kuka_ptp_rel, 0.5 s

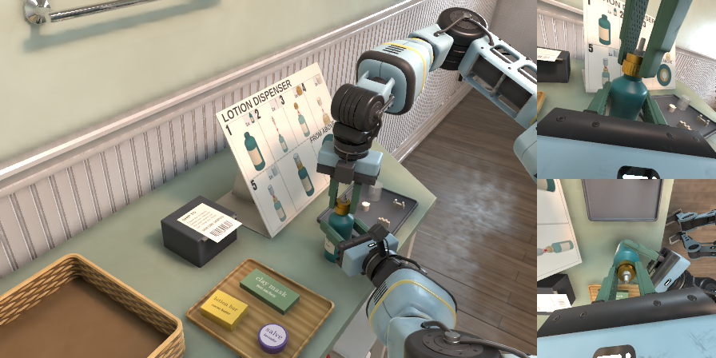R joints -32 130 57 112 -74 76 160, 467 -265 138, 0 -1 -100, -96 28 -1, 30. L joints 106 -10 -119 86 -34 -52 -54, 473 -274 83, 57 -82 1, -82 -57 1, 50. Torso joints 416. Base. Camera 546 466 664, 8 -83 -55, -99 -11 2

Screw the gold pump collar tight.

R: PTP_REL {A1 -0.03, A2 0.34, A3 -0.04, A4 -0.28, A5 0.28, A6 0.31, A7 0.12}
R: GRIP(41.4)
L: GRIP(40.7)
